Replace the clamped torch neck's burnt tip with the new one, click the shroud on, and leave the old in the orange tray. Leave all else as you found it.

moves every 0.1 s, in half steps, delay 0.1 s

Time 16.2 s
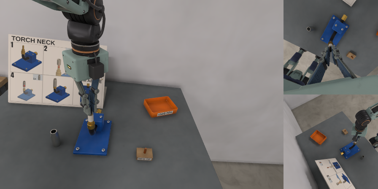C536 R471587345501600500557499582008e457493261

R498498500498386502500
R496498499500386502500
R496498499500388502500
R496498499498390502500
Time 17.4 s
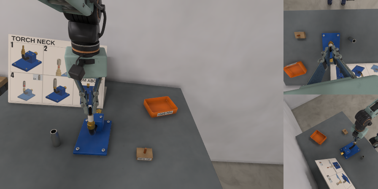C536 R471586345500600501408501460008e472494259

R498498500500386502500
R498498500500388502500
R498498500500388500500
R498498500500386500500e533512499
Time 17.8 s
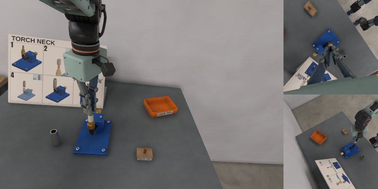C536 R471586344500600500470500405008e477496259

R498498500500388502500
R498498502500386502500
R498498502500386502500
R498498502500390500500
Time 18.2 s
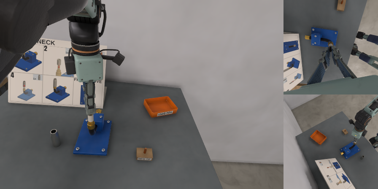C536 R471586344500600500553500415008e483498259

R498496502500388500500
R498496502500386502500
R496496501500394502500e532524503
R496496501500436500500
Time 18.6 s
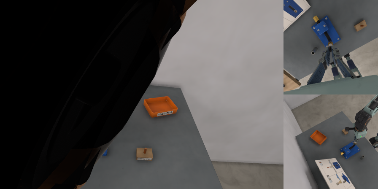C536 R471586344500600500599500485008e489502259

R495496503500478502500
hold
hold
R496496501502500500514
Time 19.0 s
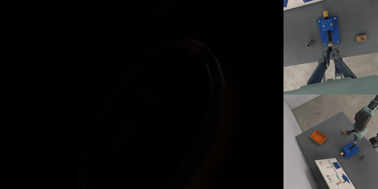C536 R471586344500600499599500514008e492504260

R496496501502500500511
hold
hold
R502502500500510500500
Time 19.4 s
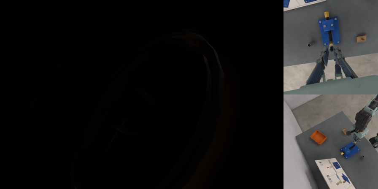C536 R471586344500600500599500514020e492504259

R500502500500550500500
R500502500500590500500
R500500500500610500500
R500498500500614500500
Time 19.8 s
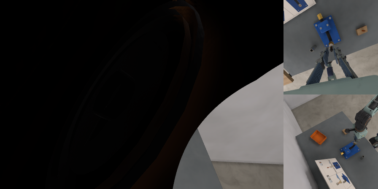C536 R471586344500600500598500478020e489502259

R502500500500612500500
R500500500500614500500
R500500500500612500500e476486498
R500500500500612498500
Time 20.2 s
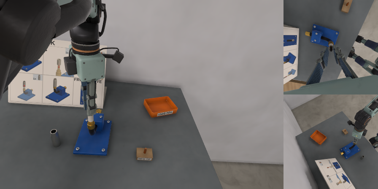C536 R471586345500600500547500412020e482498259

R502500500500612498500
R500500500500612500500
R500500498500612500500
R500500500500612500500
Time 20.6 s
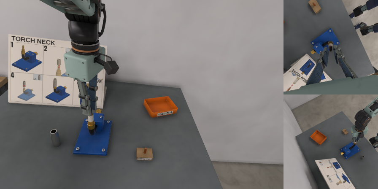C536 R471586345500600500463500407020e476496259

R500500500500612498500e480494499
R500500500500612498500
R500500498500614500500
R500500500500612500500
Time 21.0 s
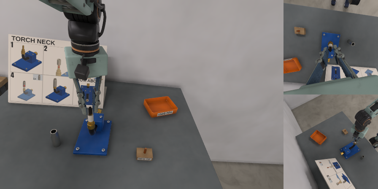C536 R471586344500600500405500468020e471494259

R500500500500612500500
R500500500502612498500
R500500500500612498500
R500500500500612500500
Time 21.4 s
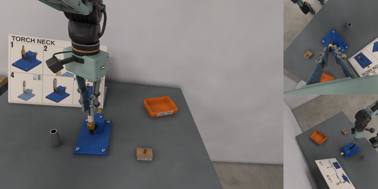C536 R471586345500600500414500551020e466493260

R502502500500614500500
R500500500500612500500e486498500
R500500500500612498500
R500500500500612498500
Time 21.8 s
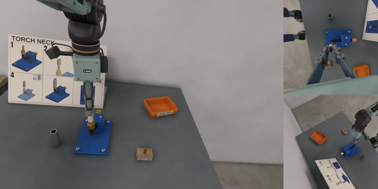C536 R471586345500600500483500598020e462493260

R500500500502612500500
R500500500502612500500
R500500498500614500500
R500500500500612500500
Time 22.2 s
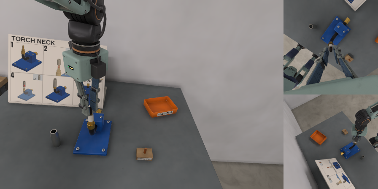C536 R471586345500600501564500577020e457493261

R500500500500612498500
R500502500500604498500
R500502500500564500500e495502503
R500500500500522500500
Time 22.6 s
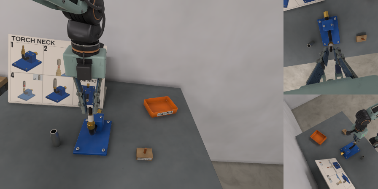C536 R471586345500600501600500505020e452493262

hold
hold
R500500500500498500480
hold
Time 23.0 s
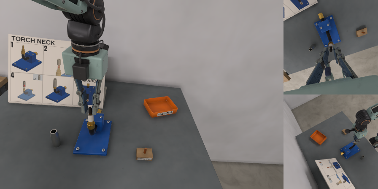C536 R471586345500600501600500495020e452493262

hold
hold
hold
hold
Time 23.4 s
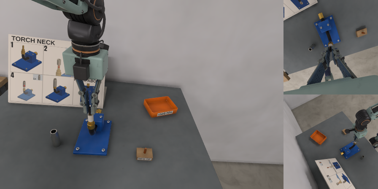C536 R471586345500600501600500495009e452493262

R498500500500492500500
R498500500498454500500
R498500500498410502500
R498500500500390502500
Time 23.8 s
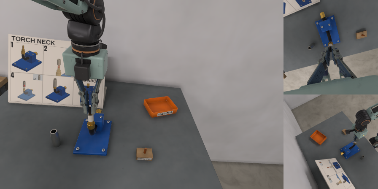C536 R471586345501600500600499510008e453493262

R498500500500388502500
R498500500500388502500
R498500500500386502500
R498500500500386502500
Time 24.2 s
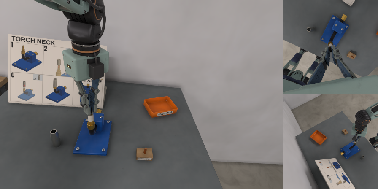C536 R471586345500600500559499581008e457493261

R498500500498388502500
R498500500498388502500
R498500500498386502500e527502496
R496500499500388502500
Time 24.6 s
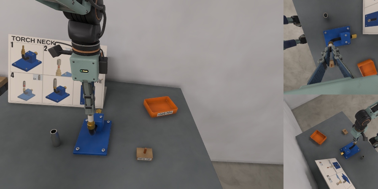C536 R471586345500600500476500597008e461493260

R498500500500388502500
R496500499498386502500
R496500499498388500500
R496500499498386502500
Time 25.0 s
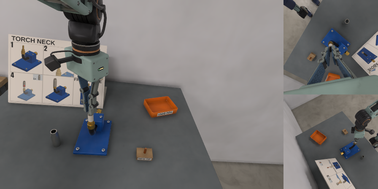C536 R471586345500600500411500546008e466493260

R498500500498388502500
R498500500500388502500e529506499
R498500500500388502500
R498500500500388502500
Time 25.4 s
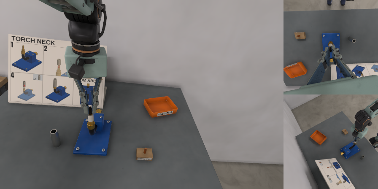C536 R471586345500600500408500461008e472494259

R496500499500388500500
R498498500500388500500
R498498500498388502500
R498498500498388502500e532516501
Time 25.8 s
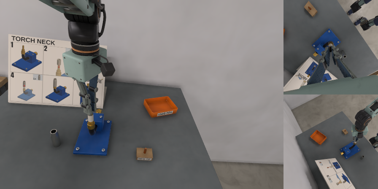C536 R471586344500600501469501405008e477495259

R498498500500388502500
R498498502500388502500
R496498501500388500500
R496498501500390502500
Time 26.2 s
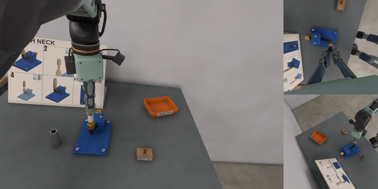C536 R471586344500600500553500415008e483499259

R498498502500388502500
R496498501500388502500e536522504
R496498501500396502500
R496498501500434502500
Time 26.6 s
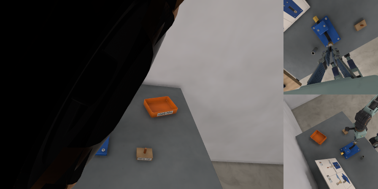C536 R471586344501600500599499483008e489502259

hold
hold
hold
R496498501500500500514
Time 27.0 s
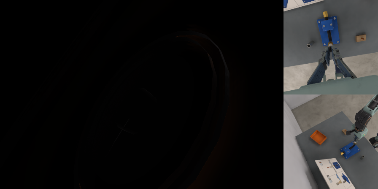C536 R471586344500600500599500513008e492504260

R496498501500500500511
hold
hold
R502500500500526502500
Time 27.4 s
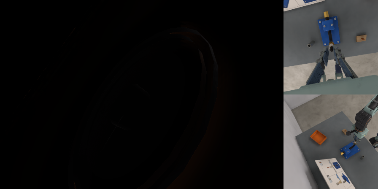C536 R471586344500600500599500513020e492504260

R500500500500572500500
R500500500500604500500
R500500500500612500500
R502500500500612500500
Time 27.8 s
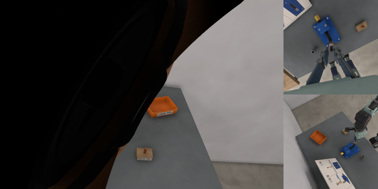C536 R471586344500600500594500467020e488501259

R500500500500612498500
R500500500500612498500e476486498
R500500500500614498500
R502500500500614500500
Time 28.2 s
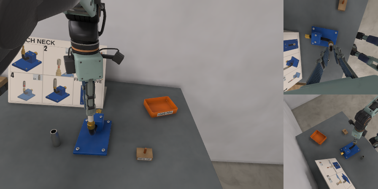C536 R471586344500600500536500407020e482498259

R500500500500612500500
R500500498500610498500
R500500500500612498500
R500500500500612500500
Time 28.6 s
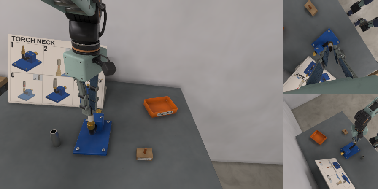C536 R471586344500600500453500412020e476495259

R500500500500612500500
R500500500500612498500e482496499
R500500500500612498500
R502500498500614500500
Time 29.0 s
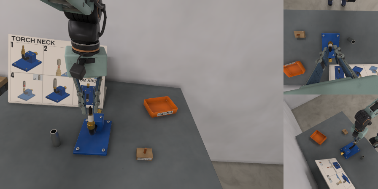C536 R471586345500600500402500478020e470494260

R500498500502612500500
R500500500500612498500
R500500500500612498500
R500502500500612500500
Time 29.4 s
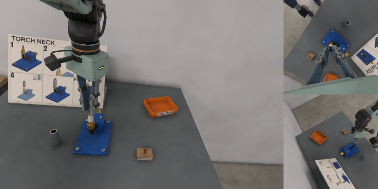C536 R471586344500600500420500560020e465493260

R500500500500612500500
R500500500500614498500
R500500500500614498500
R500500500502610500500e486500500
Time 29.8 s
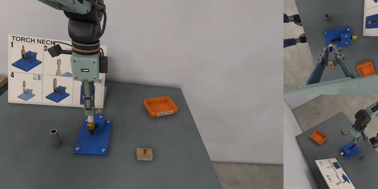C536 R471586345500600500494500600020e460493261

R500500500502610500500
R500500500500612498500
R500500500500614498500
R500500500500612500500
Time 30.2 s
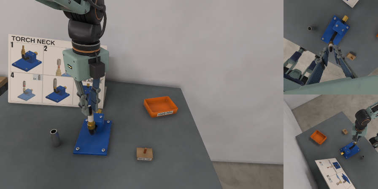C536 R471586344500600500572500570020e456493261

R500500500500612500500
R500500500500586498500
R500500500500540498500
R500500500500510500500
